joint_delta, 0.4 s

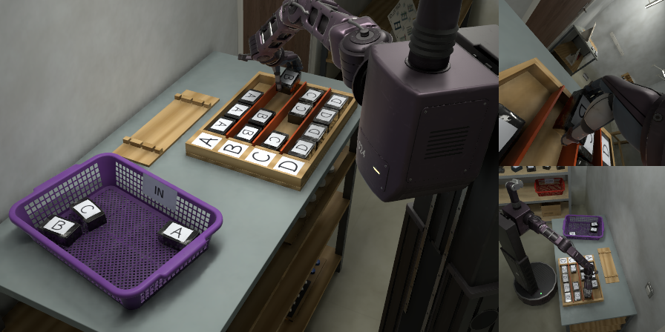R joints 77 92 -146 52 79 -53 112, 29 -747 85, -27 -4 -96, -65 -73 22, 79, tips 12 -9 104, 18 83 105, 4 82 105, -10 82 102, -23 77 91. Torso joints 767. Base. Camera 516 708 924, -20 -77 -61, -97 25 1

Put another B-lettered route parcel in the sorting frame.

R324409484434685597491485t499516503i500493501m500493500r500498500l500500500 B500500500
